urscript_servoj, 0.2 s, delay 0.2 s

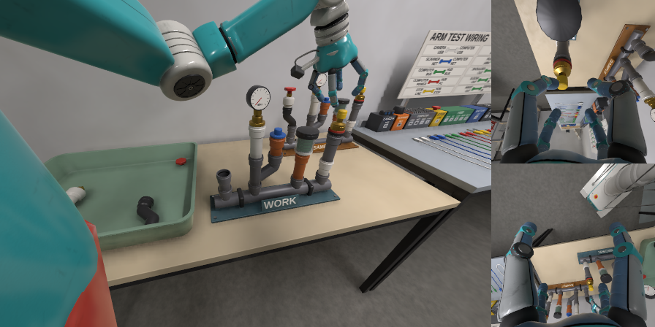R joints 106 40 -77 79 -70 96 152, 487 -99 459, 0 0 -100, 0 100 0, 126, tips 0 -73 123, 72 0 123, 0 72 123, -72 0 123. L joints 57 30 -26 82 46 -90 -40, 623 193 319, 44 -19 -88, -16 94 -29, 60, tips 0 36 123, 36 0 123, 0 -37 123, -36 0 123. Torso joints 525. Base. Head 43 33. Camera 142 61 399, 61 57 -55, 68 -73 0
servoj([1.8441, 0.6949, -1.3497, 1.3796, -1.2274, 1.6673, 2.6535]) # right
rq_move(0) # right
set_thumb([0.000, -0.073, 0.123]) # right
set_index([0.072, 0.000, 0.123]) # right
set_middle([0.000, 0.072, 0.123]) # right
set_ring([-0.072, 0.000, 0.123]) # right
servoj([0.9879, 0.5266, -0.4465, 1.4287, 0.8108, -1.5725, -0.6945]) # left
rq_move(134) # left
set_thumb([0.000, 0.036, 0.123]) # left
set_index([0.036, 0.000, 0.123]) # left
set_middle([0.000, -0.037, 0.123]) # left
set_ring([-0.036, 0.000, 0.123]) # left
set_torso([0.525])
set_base([0.000, 0.000, 0.0000])
set_head([0.7492, 0.5792])

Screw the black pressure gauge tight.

servoj([0.7939, 0.6277, -0.3398, 1.6522, 0.8434, -1.3301, -0.8412]) # left
rq_move(135) # left
set_index([0.037, 0.000, 0.123]) # left
set_base([0.000, 0.000, -0.0003])
